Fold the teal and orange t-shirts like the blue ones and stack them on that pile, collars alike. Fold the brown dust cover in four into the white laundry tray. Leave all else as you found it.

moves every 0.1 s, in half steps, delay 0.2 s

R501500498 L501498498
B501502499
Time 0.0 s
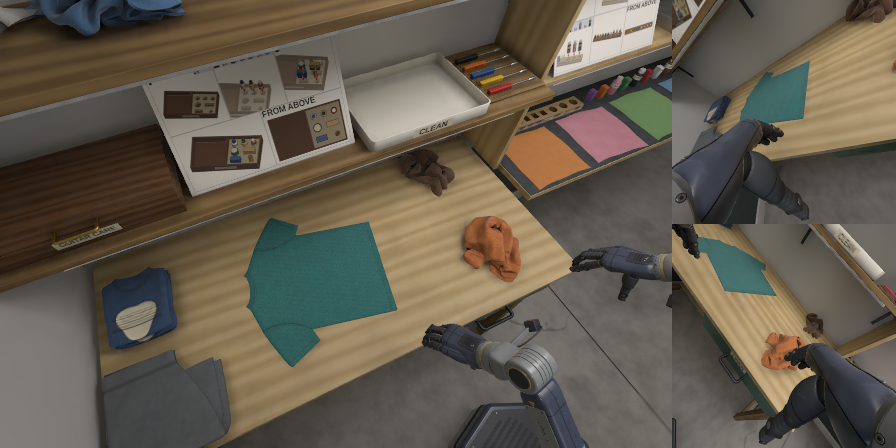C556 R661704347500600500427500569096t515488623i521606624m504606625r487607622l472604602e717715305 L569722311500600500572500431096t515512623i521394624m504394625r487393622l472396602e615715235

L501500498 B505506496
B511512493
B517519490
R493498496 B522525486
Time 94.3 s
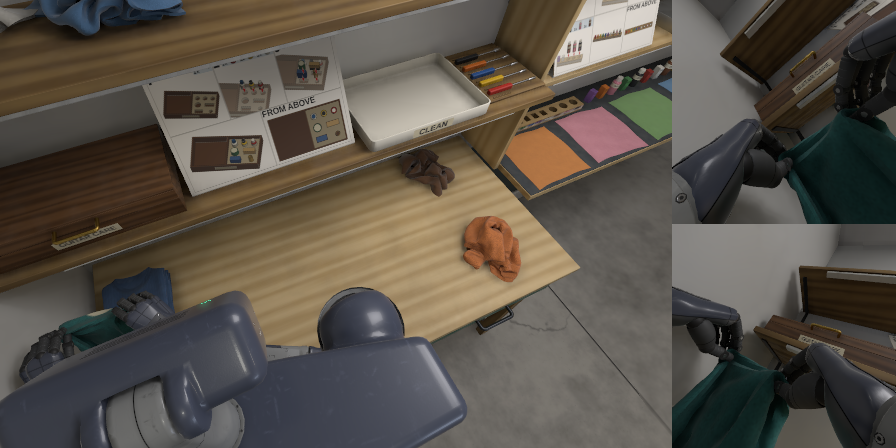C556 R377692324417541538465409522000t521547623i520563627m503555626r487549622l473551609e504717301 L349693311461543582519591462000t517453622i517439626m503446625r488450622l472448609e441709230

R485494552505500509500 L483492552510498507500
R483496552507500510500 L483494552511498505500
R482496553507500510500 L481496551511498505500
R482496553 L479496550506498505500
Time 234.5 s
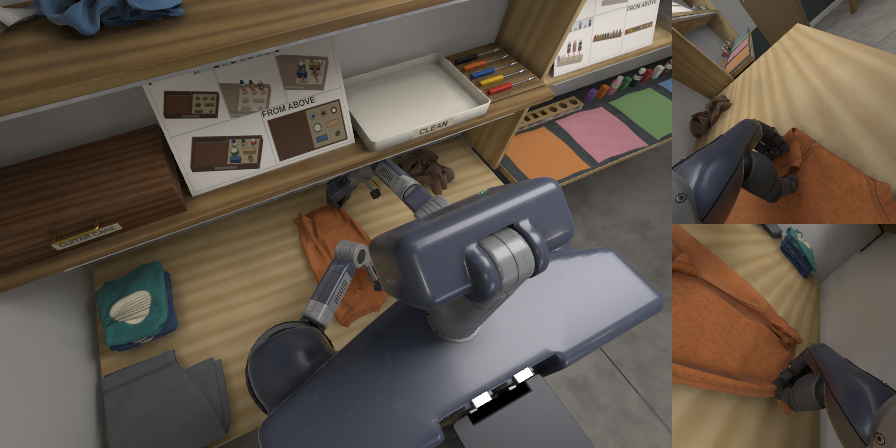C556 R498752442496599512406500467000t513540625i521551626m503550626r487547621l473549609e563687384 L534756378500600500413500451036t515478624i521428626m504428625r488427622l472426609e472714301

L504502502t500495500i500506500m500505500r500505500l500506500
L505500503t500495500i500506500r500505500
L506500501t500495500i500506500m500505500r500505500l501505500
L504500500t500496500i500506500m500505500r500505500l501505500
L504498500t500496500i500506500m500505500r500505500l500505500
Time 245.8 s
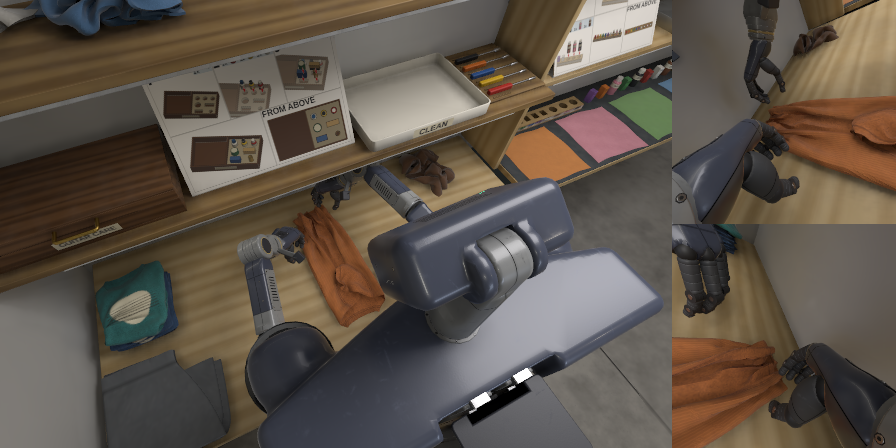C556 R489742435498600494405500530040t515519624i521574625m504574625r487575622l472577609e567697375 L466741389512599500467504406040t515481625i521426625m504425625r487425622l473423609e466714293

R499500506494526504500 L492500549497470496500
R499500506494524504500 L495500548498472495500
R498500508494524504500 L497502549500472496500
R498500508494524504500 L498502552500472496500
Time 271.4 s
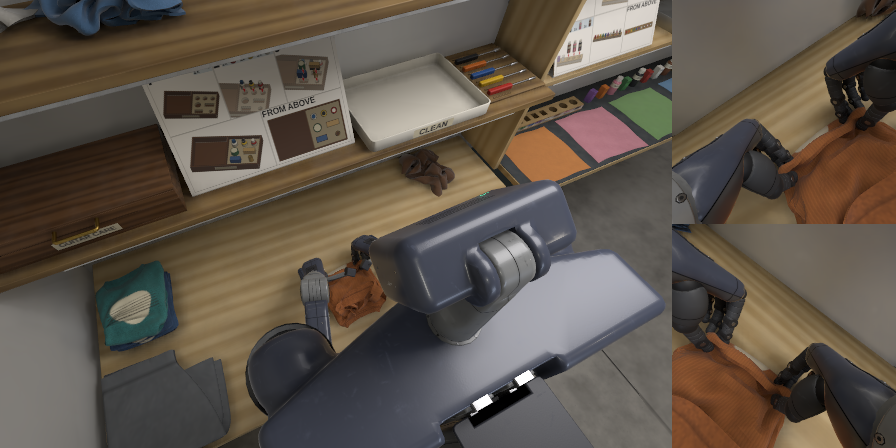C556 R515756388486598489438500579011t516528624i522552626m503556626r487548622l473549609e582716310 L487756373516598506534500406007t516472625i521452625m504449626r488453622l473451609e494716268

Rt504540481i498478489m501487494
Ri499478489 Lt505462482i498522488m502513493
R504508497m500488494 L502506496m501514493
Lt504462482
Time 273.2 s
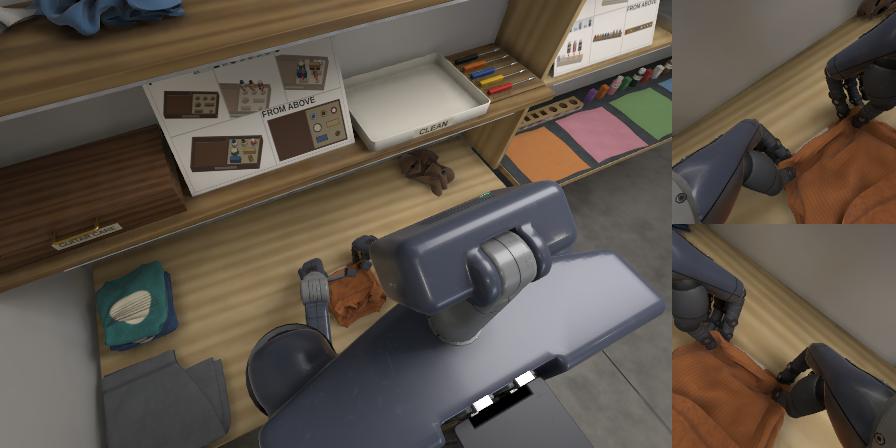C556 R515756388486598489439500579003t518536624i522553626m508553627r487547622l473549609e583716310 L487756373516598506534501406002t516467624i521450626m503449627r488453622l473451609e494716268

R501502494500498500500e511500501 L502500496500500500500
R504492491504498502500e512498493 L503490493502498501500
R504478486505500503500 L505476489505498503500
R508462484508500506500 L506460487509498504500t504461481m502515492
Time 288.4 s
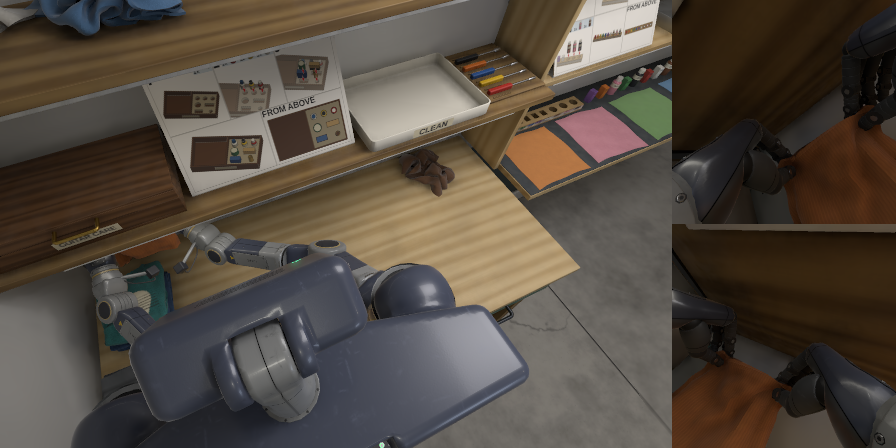C556 R367691396417528549476404514002t517537624i522553627m502553627r487547622l473549609e494687353 L339691383455527585513596476002t516465624i522448626m506447628r488453622l473451609e426712286

B501534499
B501525500
B500515500
B500506500
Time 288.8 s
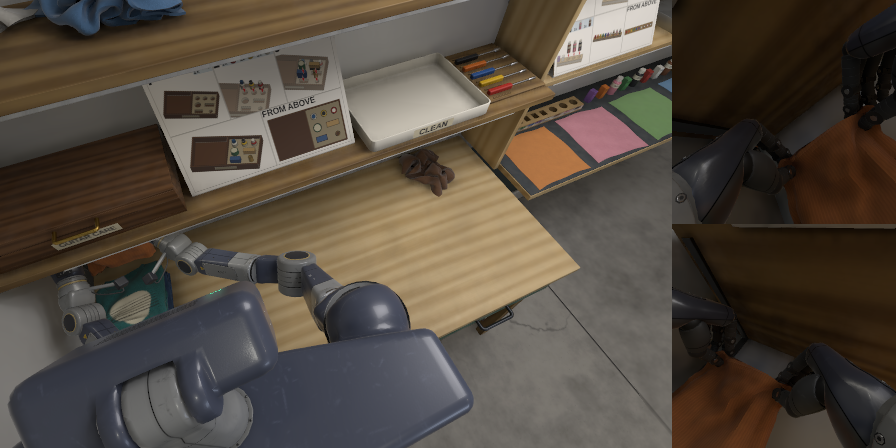C556 R351691389417528549476404514002t517537624i522553627m502553627r487547622l473549609e477687345 L323691376456527585513596476002t516465624i522448626m506447628r488453622l473451609e409712279

hold
hold
hold
R498498495500498500500
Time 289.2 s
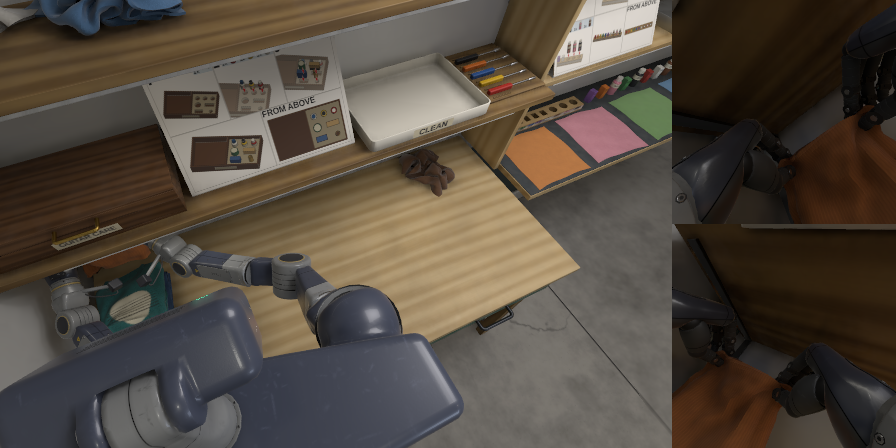C556 R350690388417528549476404514002t517537624i522553627m502553627r487547622l473549609e473687344 L322690375455527585512596476002t516465624i522448626m506447628r488453622l473451609e405712277

hold
hold
hold
hold
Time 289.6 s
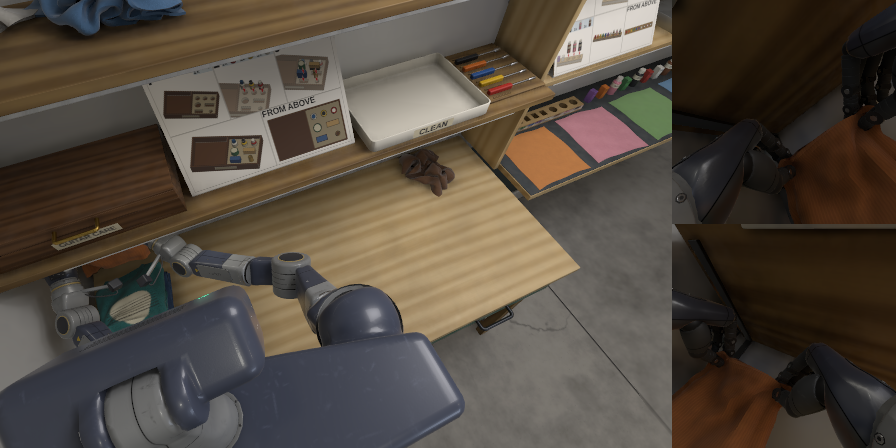C556 R349691388417528548476404514002t517537624i522553627m502553627r487547622l473549609e473687344 L321691375455527585513596476002t516465624i522448626m506447628r488453622l473451609e405712277

hold
hold
hold
hold
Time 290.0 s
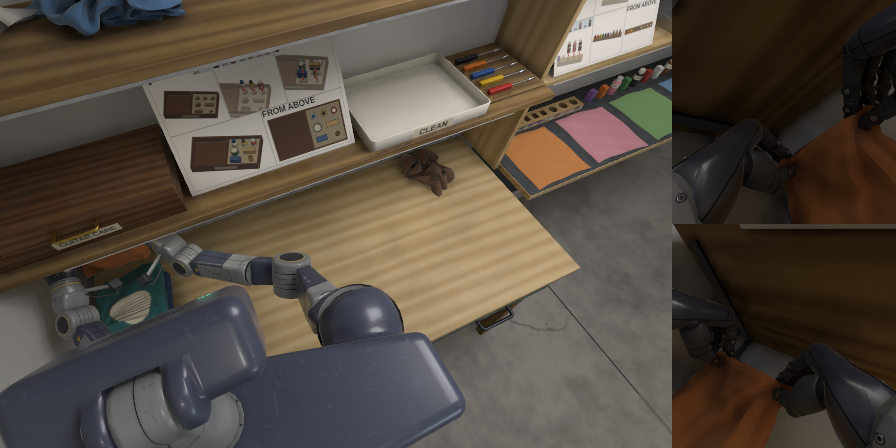C556 R349690388417528548476404514002t517537624i522553627m502553627r487547622l473549609e473687344 L321691375455527585513596476002t516465624i522448626m506447628r488453622l473451609e405712277

hold
hold
hold
hold
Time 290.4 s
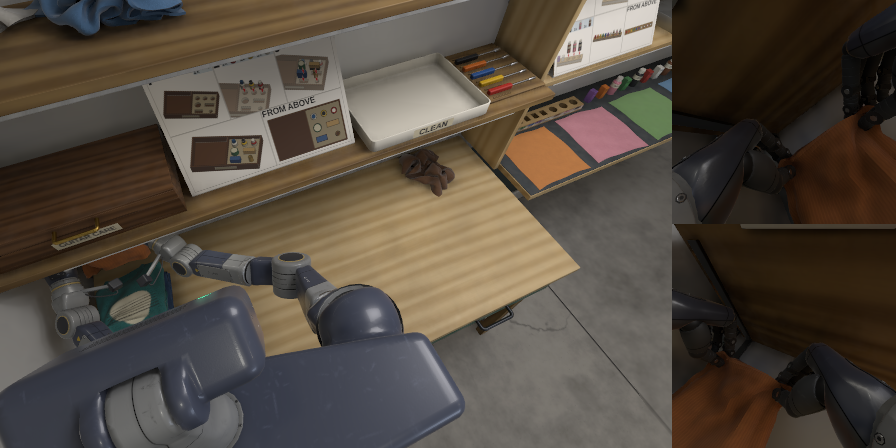C556 R349691388417528548476404514002t517537624i522553627m502553627r487547622l473549609e473687344 L321691375455527585513596476002t516465624i522448626m506447628r488453622l473451609e405712277

hold
hold
hold
R507502494 L507502494500500500500
R512508488499502497500 L512508488498500499500
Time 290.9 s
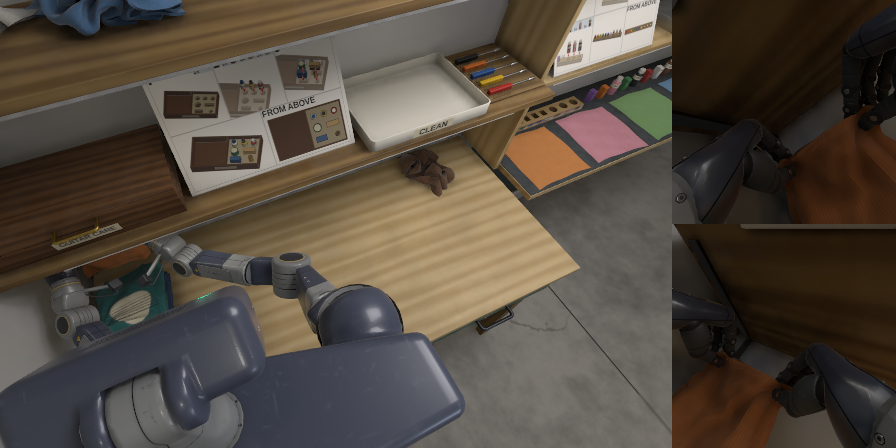C556 R349691388417528548476404514002t517537624i522553627m502553627r487547622l473549609e473687344 L321691375455527585513596476002t517465624i522448626m506447628r488453622l473451609e405712277

R519516482497504497500 L518514484496500498500
R523520478497504497500 L523518480495500497500
R521524472496502494500 L521524472493500497500
R520526470494502493500 L520526470493500497500
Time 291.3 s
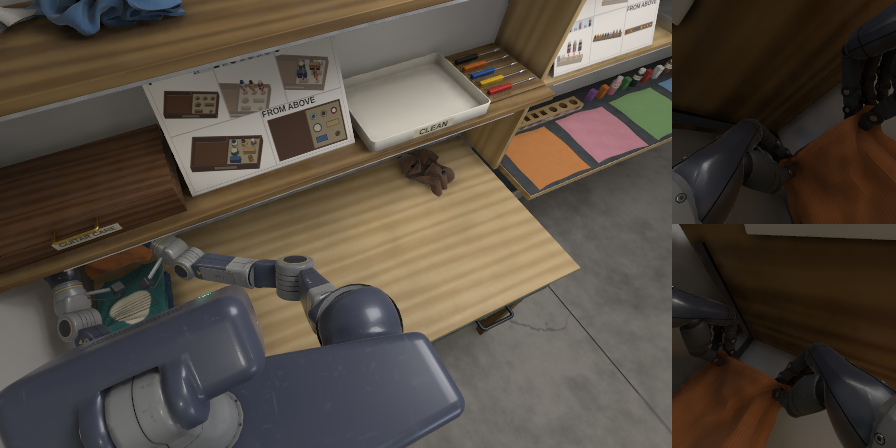C556 R351692387418529549475404515002t517537624i522553627m502553627r487547622l473549609e475690343 L323692374456529585513596475002t517465624i522448626m506447628r488453622l473451609e407713274

R518528466494502493500 L517528468493498497500
R516528465495500491500 L518528466491500496500
R518526466497500492500 L518526466491500496500
R518526466496500494500 L516526465491500496500
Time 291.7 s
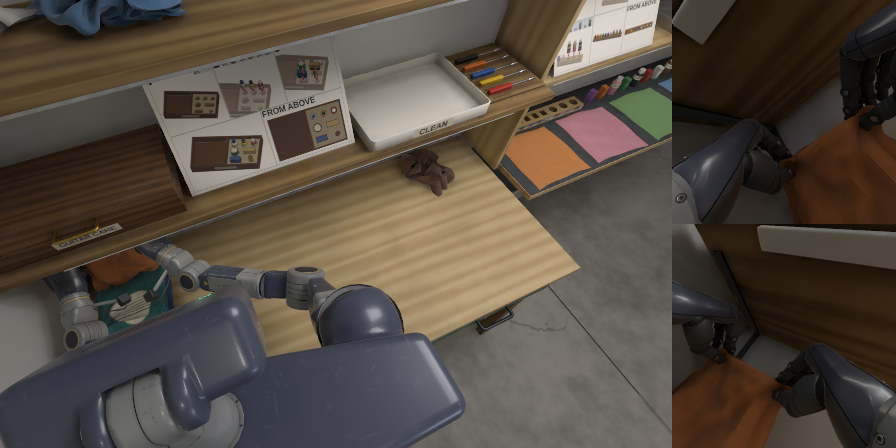C556 R355699380421536549470407519002t517537624i522553627m502552627r487547622l473549609e481697339 L327699367456535583516594469002t517465624i522448626m506447628r488453622l473451609e410716266

R519526464494500493500 L518526466493500497500
R519526464495500491500 L519526464493500497500
R517526464495500491500 L519526464491500496500
R517526464494500493500 L516526465491500496500
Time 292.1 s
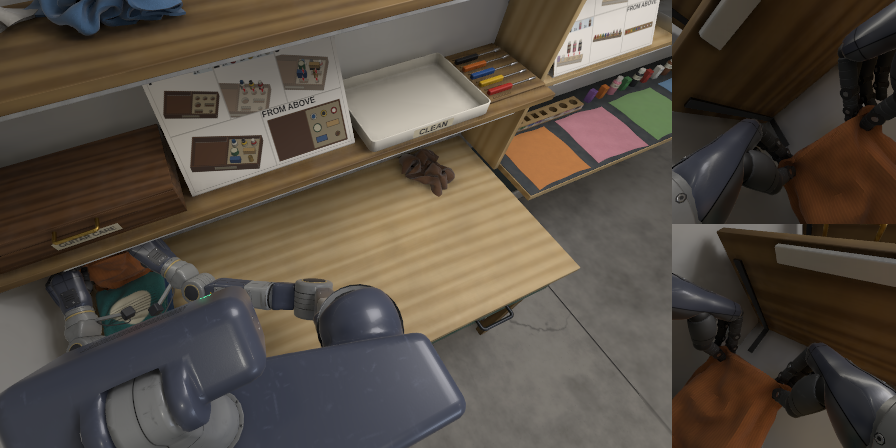C556 R359706373423542548465409522002t517537624i522553627m502552627r487547622l473549609e485702334 L331706359457542580519591463002t516465624i522448626m506447628r488453622l473451609e413717258

R517526464494498493500 L516526465494500495500
R518526466496498494500 L518526466494500495500
R518524466496500494500 L518526466493500497500
R517526464494500493500 L519526464493500497500
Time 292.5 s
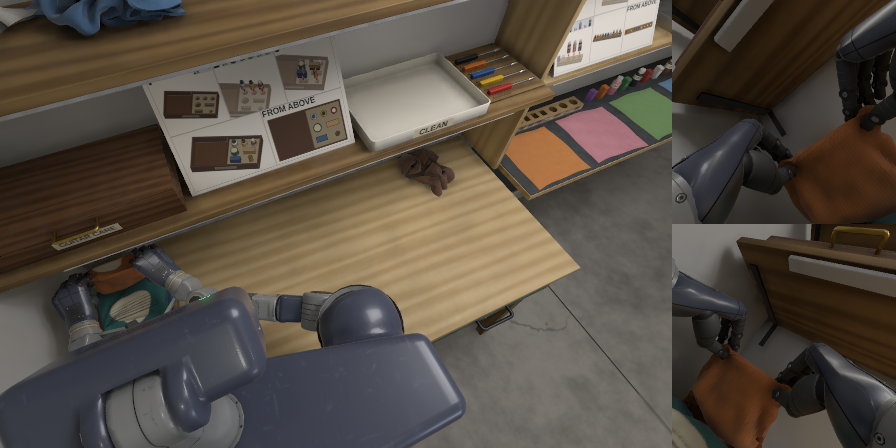C556 R362712365426549546459413526002t517536624i522553627m502552627r487547622l473549609e489707328 L334712352459549577523587457002t516465624i522449626m506448628r488453622l473451609e416717249

R518526462494500493500 L519524464493500497500
R519524464496500494500 L517524464493500497500
R519524464496500494500t503537481 L517524464493500497500
R517524464495500491500 L519526464493500497500
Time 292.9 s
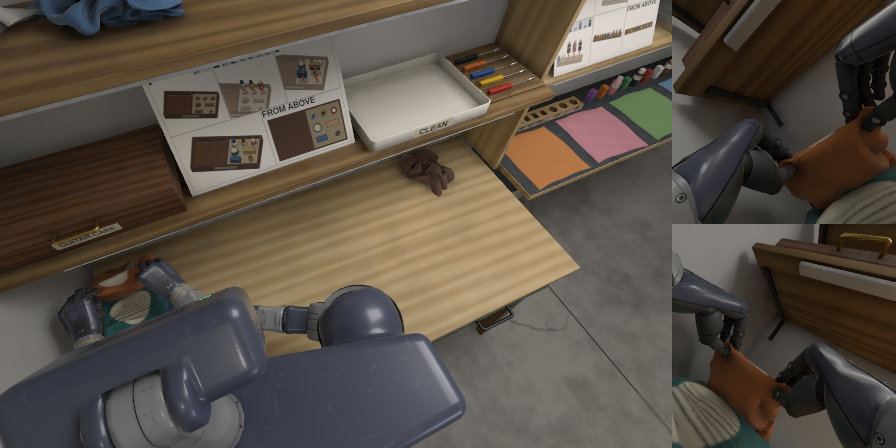C556 R366719357428554544454416529002t517536624i522553627m502552627r487547622l473549609e493711323 L338718344461554574525584452002t516465624i522449626m506448628r488453622l473451609e420717241

R517524464495500491500 L519524464491500496500
R519522464495500491500 L517524464491500496500
R519522463495500491500 L519522464491500496500
R518522462494500493500m503486493 L519522464491500496500
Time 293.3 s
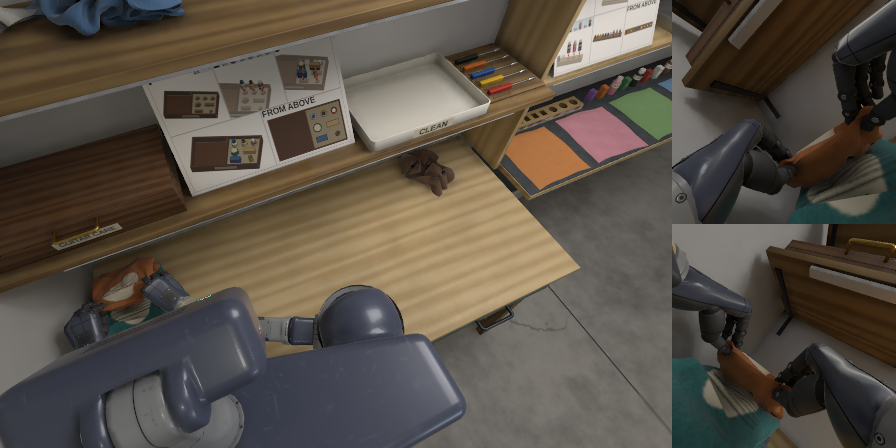C556 R369724350431559543450419531002t517536624i522553627m502552627r487547622l473549609e496713317 L341724337462559572527581448002t516465624i522449626m506448628r488453622l473451609e423715234

R516520465494500493500 L518520466491500496500
R514516469494500493500 L516518470493500497500
R513514477496500494500 L513514477495500497500
R510510483497500497500 L508510482495500497500
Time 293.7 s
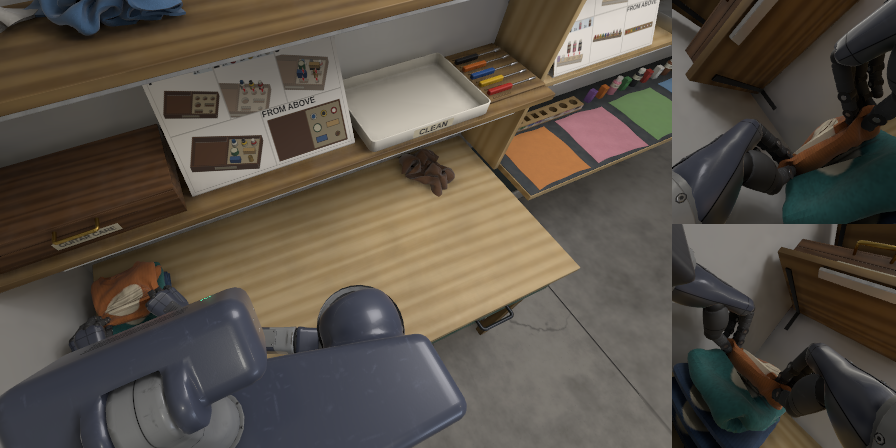C556 R373729342435565540445424534001t517536624i522553626m501551626r487547622l473549609e500715312 L345729329464565567530576443002t516465624i522449626m506448628r488453622l473451609e426712226

hold
hold
L503498499
hold
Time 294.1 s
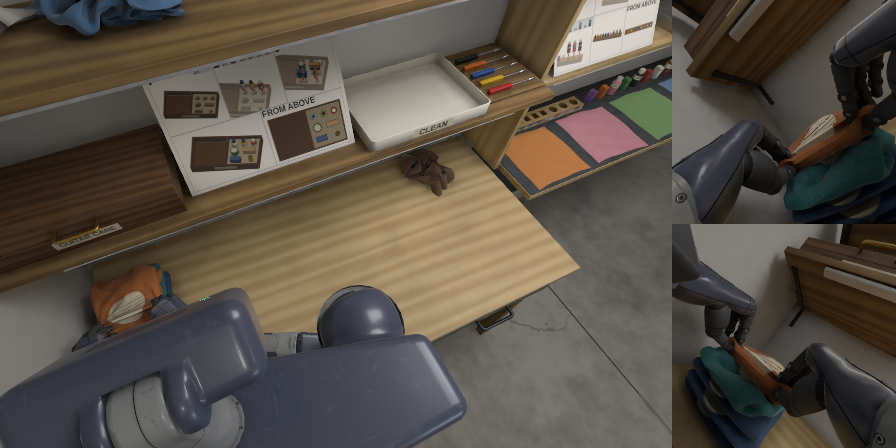C556 R375732338438568539442427536001t517536624i522553626m501551626r487547622l473549609e501716310 L347732325466568564532573439002t516466624i522449626m506448628r488453622l473451609e427711223

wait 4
R503500497 L502500496
R504502495 L502502496
R504504495 L503504495
R503504495 L504504495
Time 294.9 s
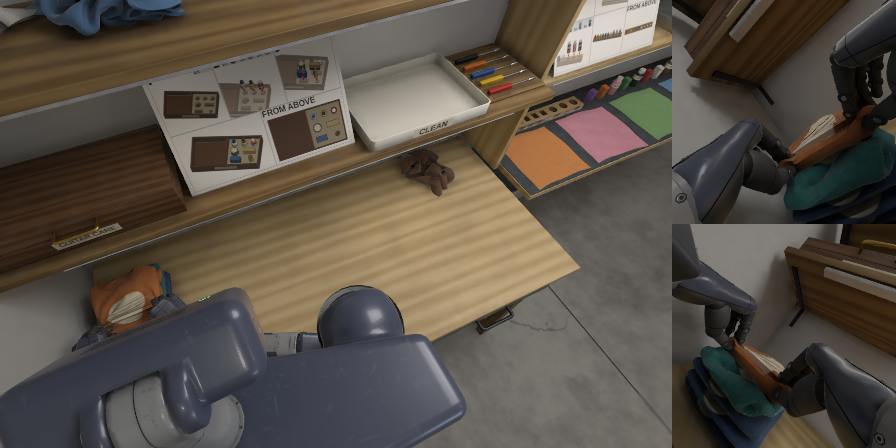C556 R375732338438568539442427536001t517536624i522553626m501551626r487547622l473549609e501716310 L347732325465568564532573440002t516466624i522449626m506448628r488453622l473451609e427711223

R503502495 L504504495
R504502495
L502500496
hold
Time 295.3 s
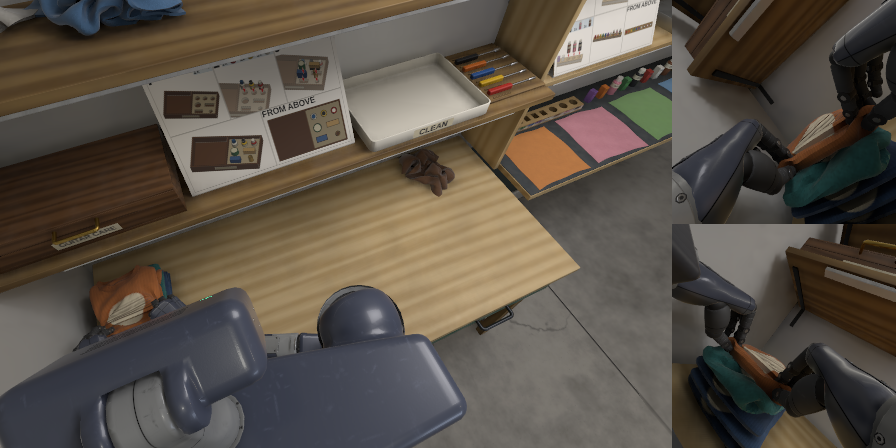C556 R375733337438568539443427536001t518536624i522553626m501551626r487547622l473549609e501716310 L347733324465568564532573440002t516466624i522449626m506448628r488453622l473451609e427711223

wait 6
Rt503537482 Lt503463482
Rt502532485i497478490m503491494r500503500l499503501 Lt503468486i497519491m499512493r499497500l499497500
Rt499511495i499496497m503505498r500511501l497511501 Lt500487495i499500499m498496498r499487501l497487501
Rt497489500i499514500m502520500r499522502l498523501 Lt499509500i499484501m499486499r499478501l498480501
Rt497482501i499519499m502519500r500523501l501524499 Lt499516501i499480500m501484499r499478500l500480500
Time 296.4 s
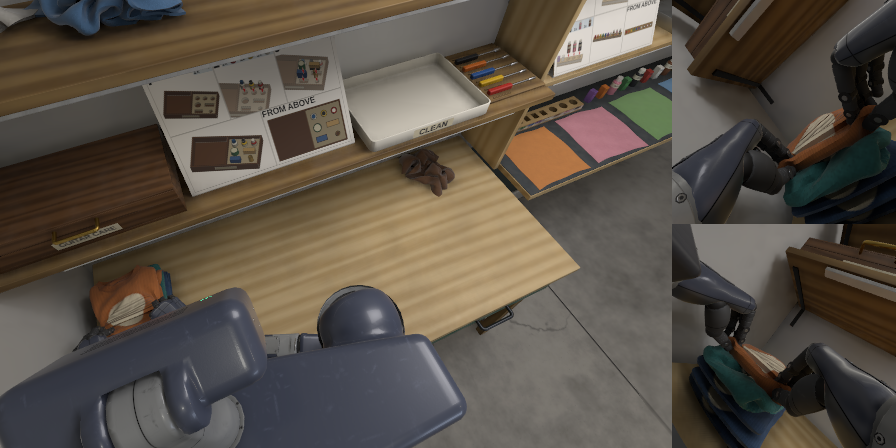C556 R375733337438568539442427536002t518536624i522554627m501552626r487549622l472551610e501716310 L347733324466568564532573439003t516466624i522449626m504447628r487452622l472449609e427711223

Rt498480501i499520498m501518499r501514499l503511499 Lt499519501i499481499m501485498r501486499
R503496499t499490500i500511499m501508499r501507498l502506499 Lt499510500m500489498r501492499l501492499
Rt500497500i500503500m500503500r500503499 Li500496499m500495499l501495499
L503498499t500501500
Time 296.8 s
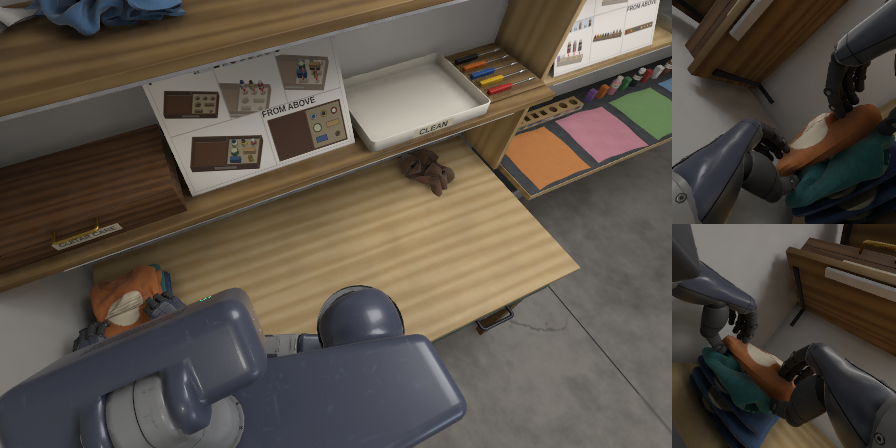C556 R375733337438568539442427536036t515522625i521572626m504572626r487572623l472574610e501716310 L347733324465568564532573439033t515478625i521429626m504431626r487429622l471428610e427711223

Rt500501500m500499500
R501500498i500499500
R501498498 L503498499
L503496497
R503496497
R503496497 L503496497
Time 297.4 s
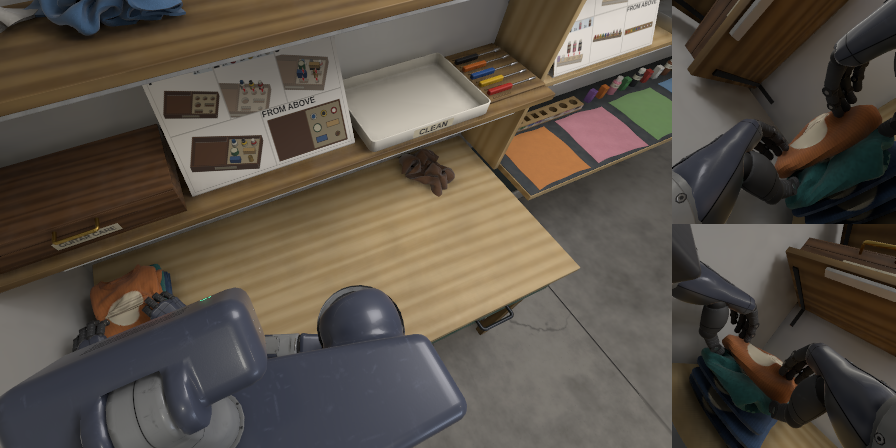C556 R375733337438568539442427536041t515519624i521575626m504574625r487575622l473576609e501716310 L347733324465568564532573439040t515481624i521425625m504426625r487425622l472423609e427711222

R503496497
R503496499 L501496498
Lt500499500
hold
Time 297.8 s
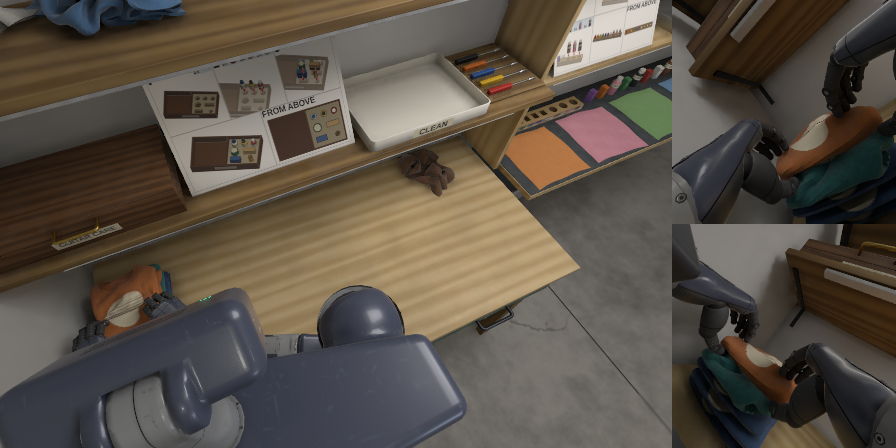C556 R375733336438568539442427536040t515519624i521574626m504574625r487575622l473576609e502716310 L347733323465568564532573439041t515481624i521425625m504426625r487425622l472423609e428710222

L503498499
hold
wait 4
R509496491 L506498492
R518494484 L509498484
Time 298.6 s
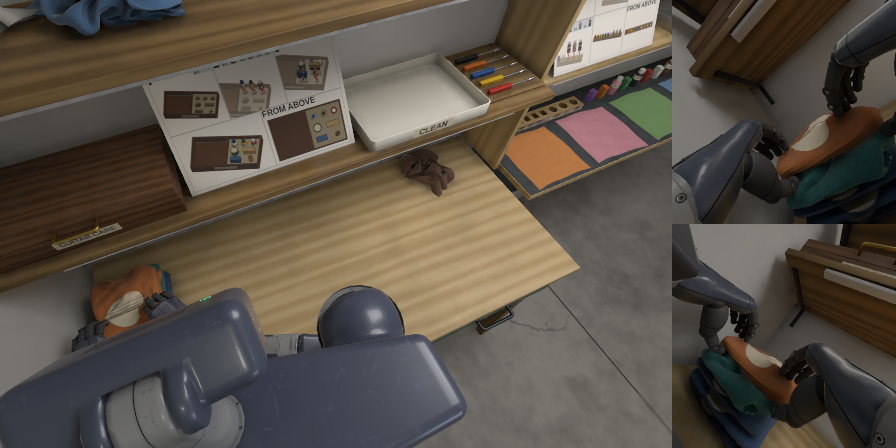C556 R375732337438568539442427536040t515519624i521574626m504574625r487575622l473576609e502716310 L347732323466568564532573439040t515480624i521425625m504426625r487425622l472423609e427710222

R527492479 L513496477
R533492476 L514492474
R537488477499502497500 L516490470
R540484481498502495500 L516490470498502499500
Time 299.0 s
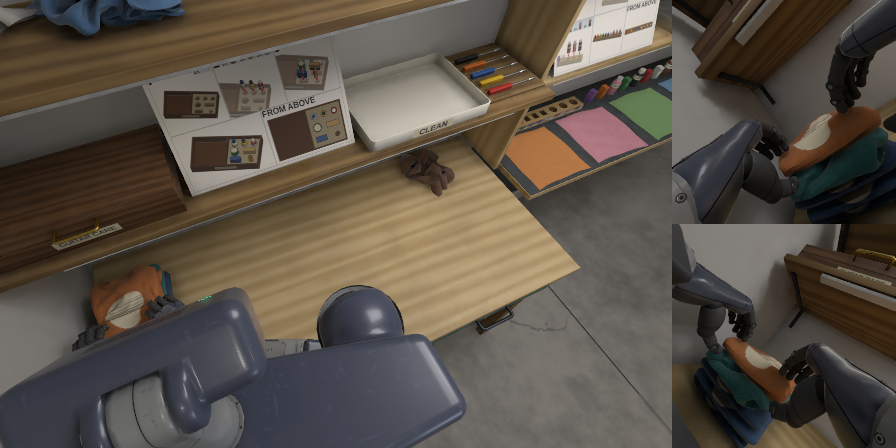C556 R380731333438568539442427536040t515519624i521574626m504574625r487575622l473576609e505717306 L349732320466568564532573439040t515480624i521425625m504426625r487425622l472423609e429709220

R541482483496502494500 L517486473497502497500
R542480484494502493500 L516482474494502495500
R543476487495502491500 L515478476491502496500
R544476490495502491500 L516476479491502496500
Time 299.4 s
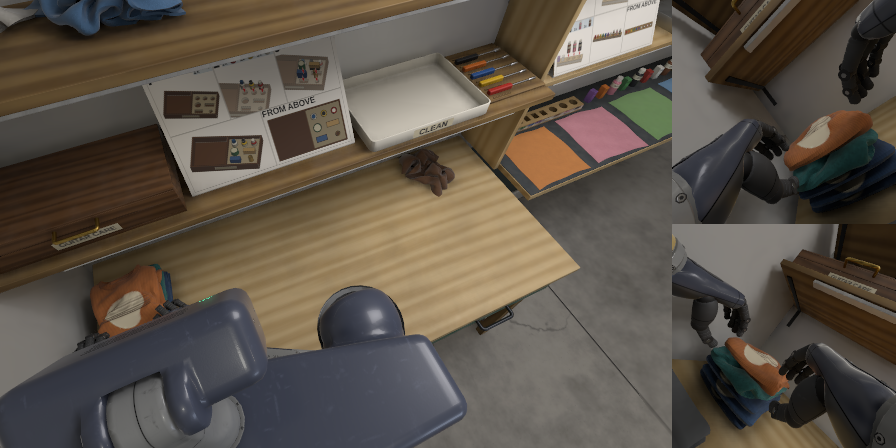C556 R388728329441571538440430539040t515519624i521574626m504574625r487575622l473576609e512717297 L352729313467570563533571438040t515480624i521425625m504426625r487425622l472423609e432705214

R545474492494502493500 L518472480491502496500
R546472495494502493500 L519468482491502496500
R547468498497504492500 L520466485491504496500
R547468502497502492500 L519462487493504497500
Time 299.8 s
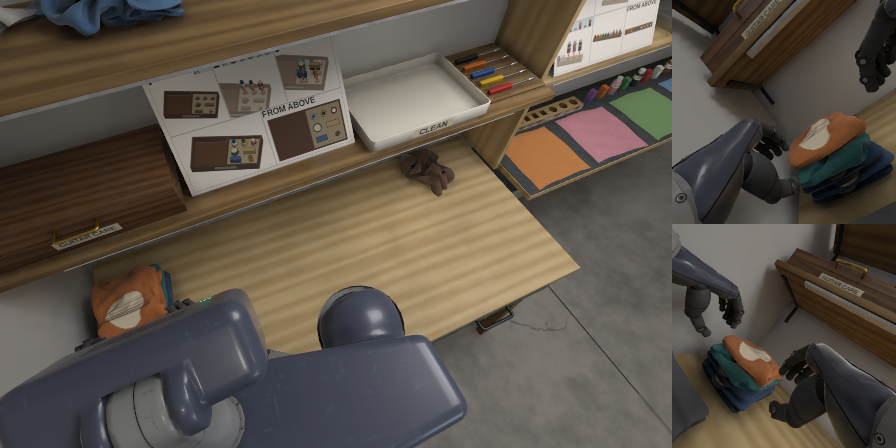C556 R398723327446576535437435542040t515519624i521574626m504574625r487575622l473576609e518716287 L356724309471576558534565432040t515480624i521425625m504426625r487425622l472423609e427699203

R546468506494502493500 L518462490493502497500e511492494
R541470508496502494500 L516466494494500495500
R532476508498502495500 L513474495495500496500
R521482507497502497500 L508480497496502498500
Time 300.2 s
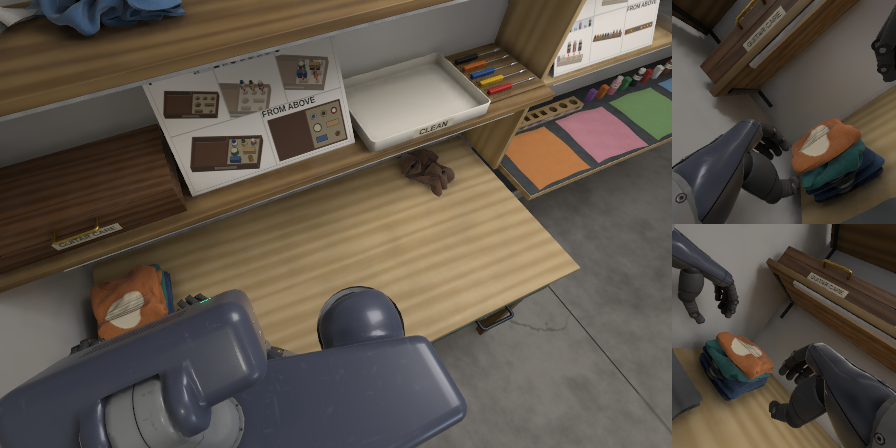C556 R408716328451580534434440546040t515519624i521574626m504574625r487575622l473576609e523715280 L360716306474580554534560428040t515480624i521425625m504426625r487425622l472423609e425693196

R511492505 L505488498
hold
R501500498
L500500500
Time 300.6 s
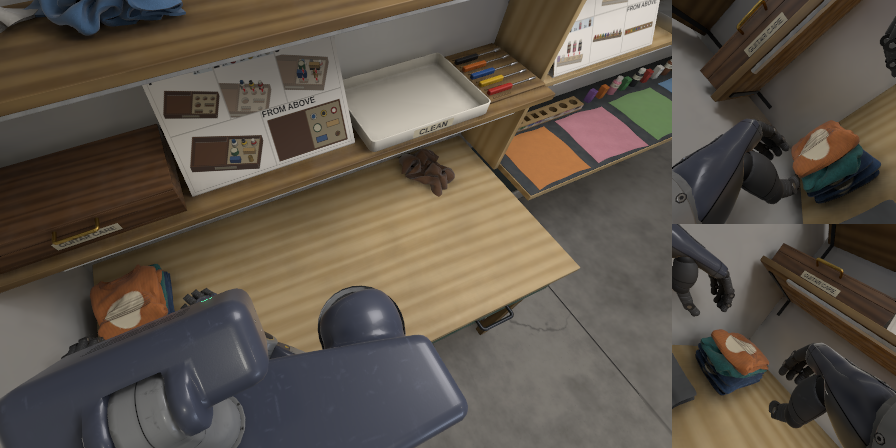C556 R412713329453582533433442547040t515519624i521574626m504574625r487575622l473576609e524714279 L361713305476582553534558426040t515480624i521425625m504426625r487425622l472423609e428694198

hold
B500497500
B499490500
B499483500
R508498502500500500500 B498477500
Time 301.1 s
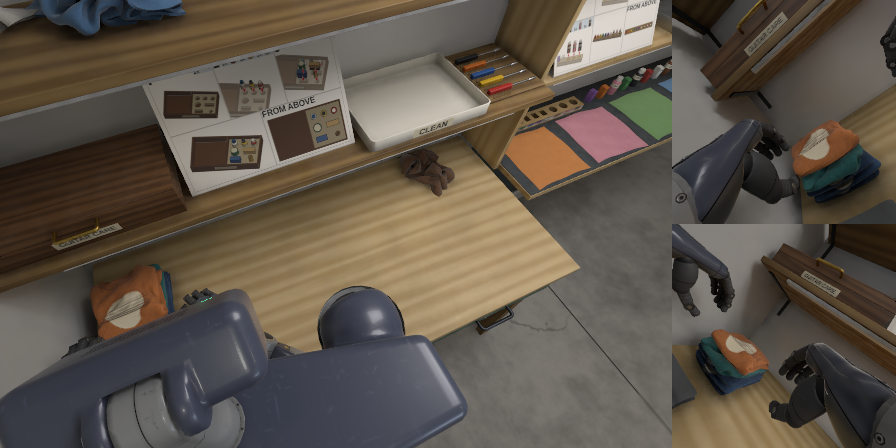C556 R412713329453582533433443547040t515519624i521574626m504574625r487575622l473576609e524714279 L361713305476582553534558426040t515480624i521425625m504426625r487425622l472423609e428694198

B498470500
B497464500
B497459500
B496453499
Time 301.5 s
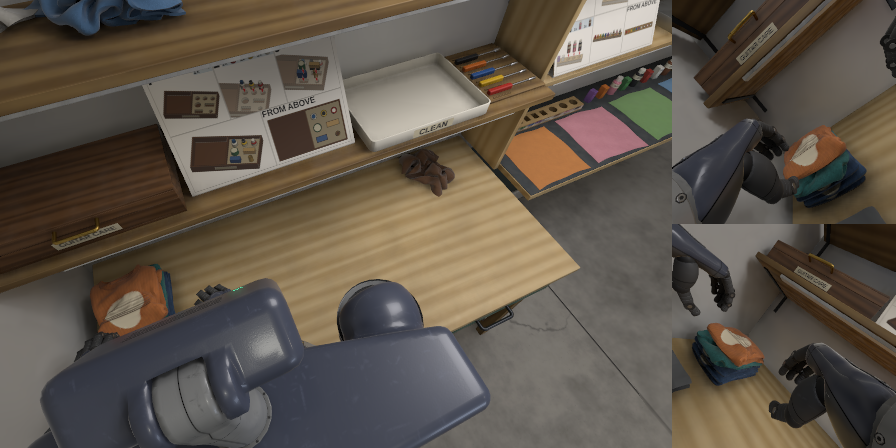C556 R421713332454582533433443547040t515519624i521574626m504574625r487575622l473576609e533714282 L370713309476581553534558426040t515480624i521425625m504426625r487425622l472423609e437694202

B496448499
B496444500
B495440500
B495436500
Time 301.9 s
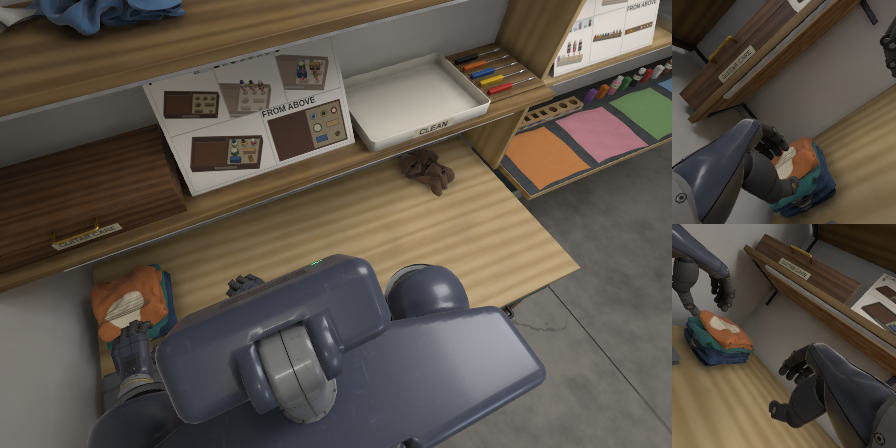C556 R437713339454582533433443547040t515519624i521574626m504574625r487575622l473576609e553714290 L386713315476582553534558426040t515480624i521425625m504426625r487425622l472423609e456694209

B495434499
B495432499
B494430500
B494428500
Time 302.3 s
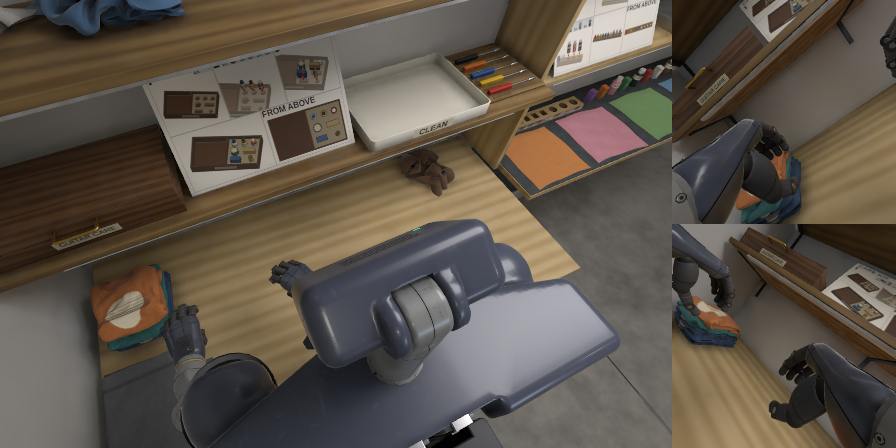C556 R463713348453582533433443547040t515519624i521574626m504574625r487575622l473576609e579714299 L412713325476581553534558426040t515480624i521425625m504426625r487425622l472423609e482694219

B494428499
B495429499
B495430500
B495432500
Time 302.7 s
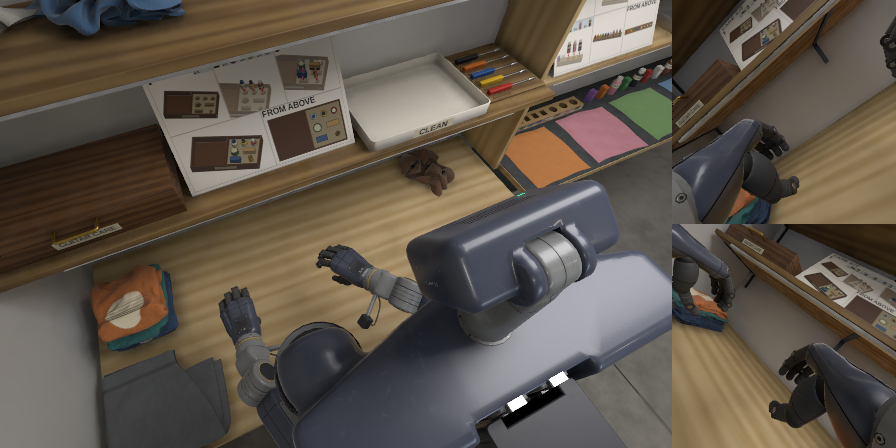C556 R497713361454582533433443547040t515519624i521574626m504574625r487575622l473576609e608714310 L446713337476581553534558426040t515480624i521425625m504426625r487425622l472423609e512694230

B495435500
B495437500
B495440499
B495445499
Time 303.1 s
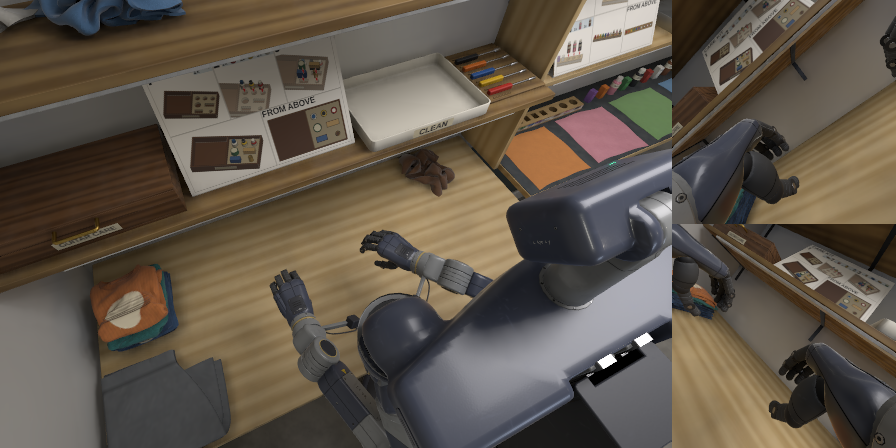C556 R522713370453582533433443547040t515519624i521574626m504574625r487575622l473576609e636714321 L471713347476581553534558426040t515480624i521425625m504426625r487425622l472423609e540694240

B496450500
B497454500
B497460500
B497466500
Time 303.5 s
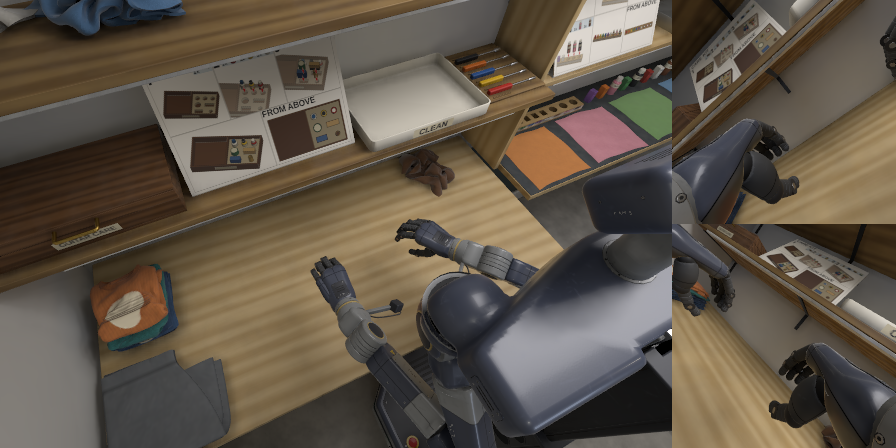C556 R549713380453582533433443547040t515519624i521574626m504574625r487575622l473576609e660714329 L498713357476581553534558426040t515480624i521425625m504426625r487425622l472423609e563694249

B498472500
B498478500
B499485500
B499492500
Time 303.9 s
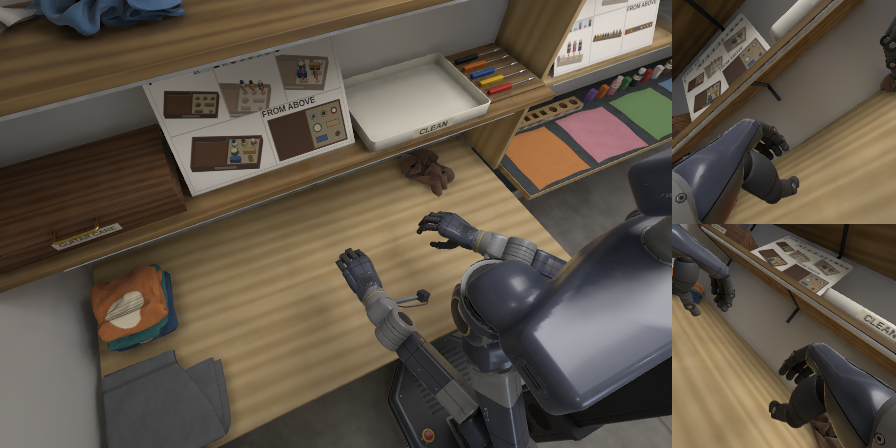C556 R562713385453582533433443548040t515519624i521574626m504574625r487575622l473576609e675714335 L511713362476581553534558426040t515480624i521425625m504426625r487425622l472423609e578694254

hold
hold
hold
hold
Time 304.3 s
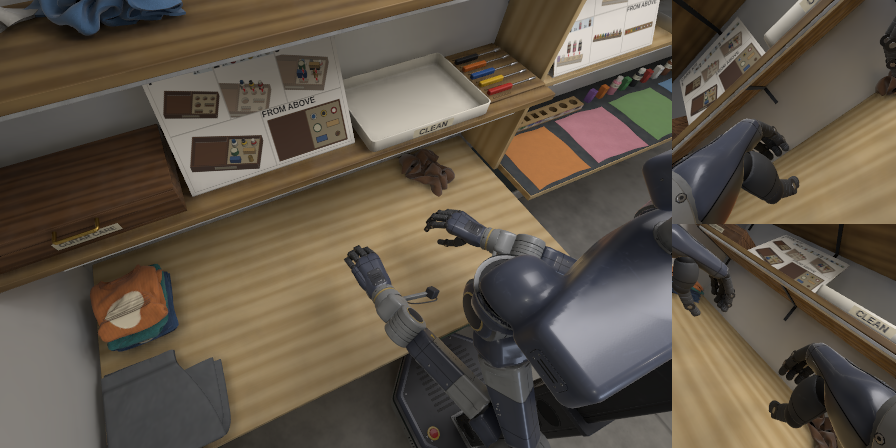C556 R568713387453582533433443548040t515519624i521574626m504574625r487575622l473576609e679714336 L517713364476581553534558426040t515480624i521425625m504426625r487425622l472423609e582694256

hold
R512502512500502500500t500503500i500496500m500497500r500496500l500498500
R519504526498502499500t501505500i500497500m500499500l500497500
R526508540497504497500t501517497i500491498m500496499l500497500
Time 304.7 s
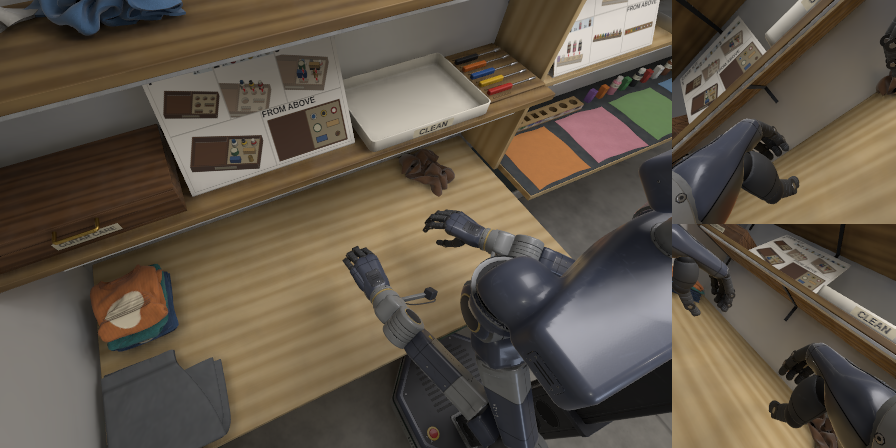C556 R567713387454582534433443547040t515519624i521574626m504574625r487575622l473576609e679714336 L516713363476581553534558426040t515480624i521425625m504426625r487425622l472423609e582694256

R532510552497506497500t500505499i500497499m500498499
R538514561497506497500t501513496i500492498m500494499
R542514567497508497500t499492502i500503501m500500501
R542514572497508497500m500501501
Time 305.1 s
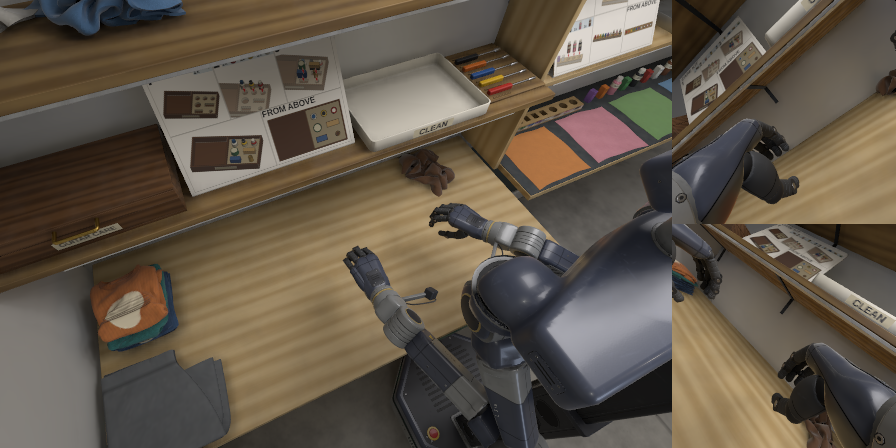C556 R571715393456583533433445550025t516530623i521568624m504571625r487571622l473573609e679714335 L516713363476581553534558426040t515480624i521425625m504426625r487425622l472423609e582694256

R541516574497508497500
R540516573497508497500
R538514572497508497500
R536514571495508496500
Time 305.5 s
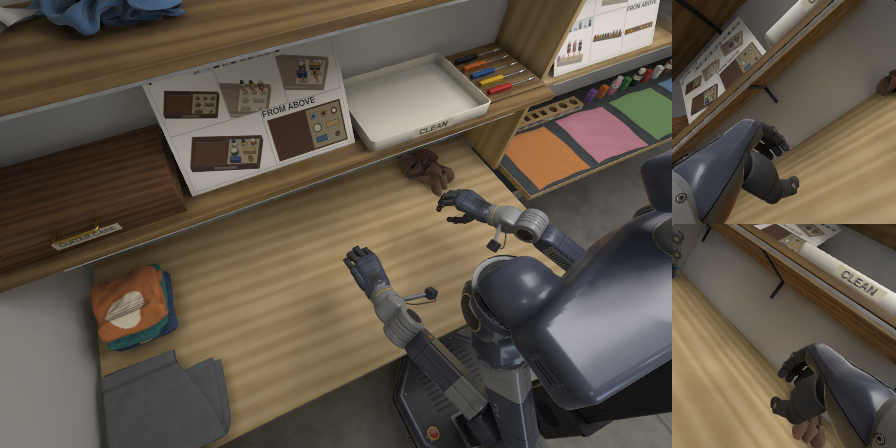C556 R581718411460585534435448555031t515524625i521569625m504570625r487571622l473573609e677714335 L516713364476581553534558426040t515480624i521425625m504426625r487425622l472423609e582694256

R535516573495508496500
R534516575497508497500
R535514573497508497500
R534514575495510496500
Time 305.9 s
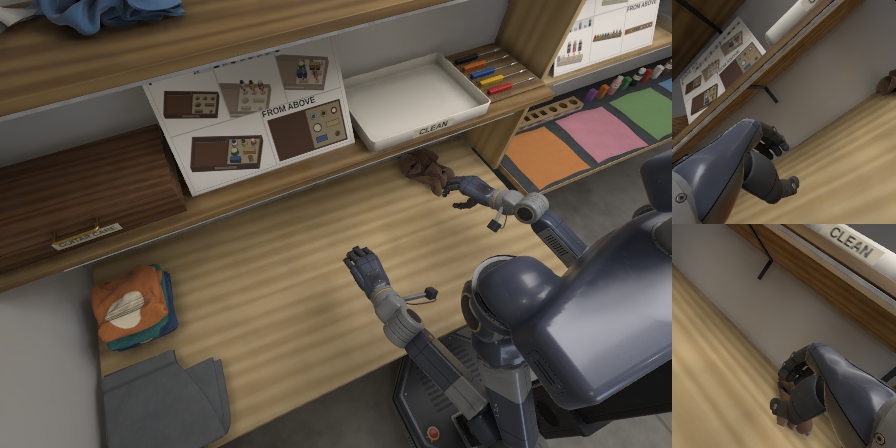C556 R589722427465588533437452561032t514523625i521570625m504570625r487571622l473573609e672716340 L516713364476581553534558426040t515480624i521425625m504426625r487425622l472423609e582694256

R531514573495510496500
R530514575495510496500
R530516575495510496500
R527514576495510496500
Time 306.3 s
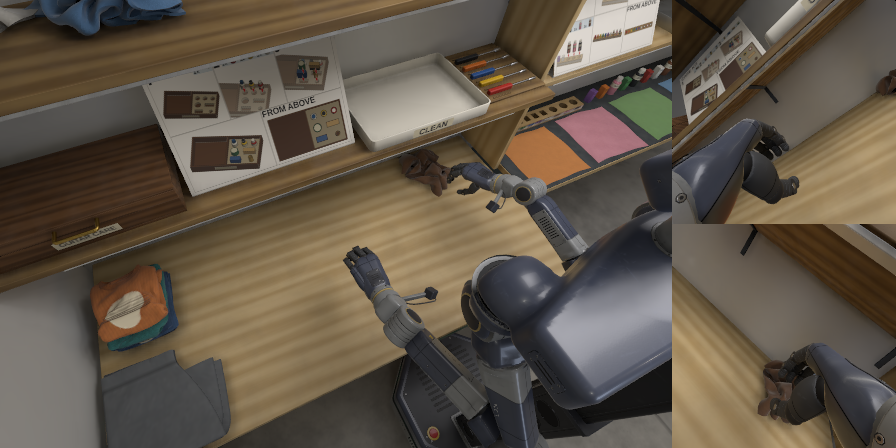C556 R596726444469590532440456566032t514523625i521570625m504570625r487571622l473573609e665717349 L516713364476581553534558426040t515480624i521425625m504426625r487425622l472423609e582694256

R527514576495510496500
R525514575495510496500
R525514575497510497500
R523514572497510497500
